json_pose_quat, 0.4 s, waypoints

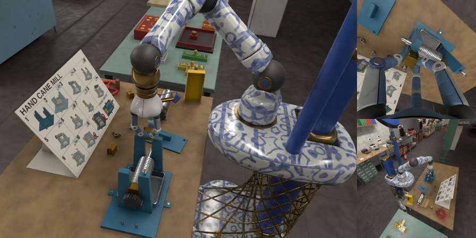R 409 264 218, -4 2 -100, -1 100 2, 14, tips 0 -32 147, 5 3 146, -6 3 146. Base. Camera 247 861 807, 9 -76 -65, -98 -19 8
{"arm": {"position": [0.409, 0.264, 0.218], "rotation": [0.020, 0.006, -1.000, -0.008], "gripper": 0.014, "thumb": [0.000, -0.032, 0.147], "index": [0.005, 0.003, 0.146], "middle": [-0.006, 0.003, 0.146]}, "base": [0.000, 0.000, 0.000]}

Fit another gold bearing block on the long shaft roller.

{"arm": {"position": [0.409, 0.264, 0.191], "rotation": [0.021, 0.006, -1.000, -0.008], "gripper": 0.000, "thumb": [0.000, -0.011, 0.138], "index": [-0.009, -0.010, 0.135], "middle": [0.008, -0.011, 0.133]}}
